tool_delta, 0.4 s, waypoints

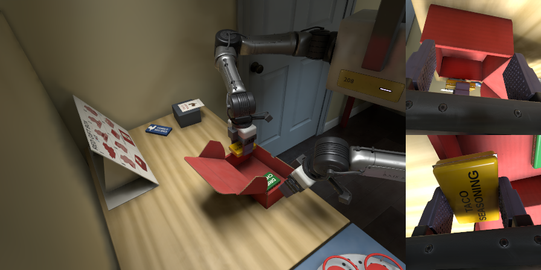R 80 585 662, 0 100 0, 50 0 -86, 55. L 215 578 474, -25 90 35, -81 0 -58, 84. Base. Camera 694, -6 62 78, 99 10 0

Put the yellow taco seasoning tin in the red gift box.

R503541497499500489496 L500500500500500500499 B500500500
